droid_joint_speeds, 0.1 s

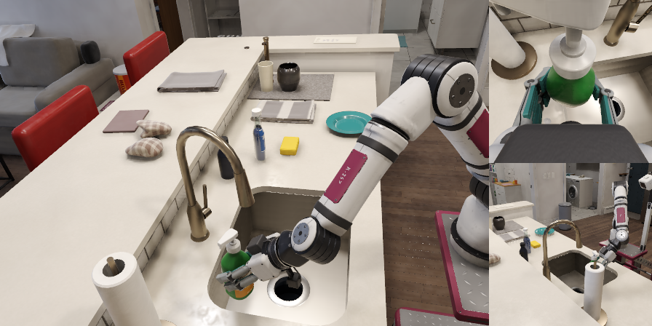R joints -27 33 15 102 -84 43 115, 860 287 1036, 74 -15 -66, -20 -98 0, 62. Torso joints 409. Camera 632 806 1711, 26 -78 -57, -96 -25 -10

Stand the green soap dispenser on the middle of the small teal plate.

[-0.15, -0.41, 0.00, 0.69, 0.11, 0.26, 0.48, 0.62, 0.000]
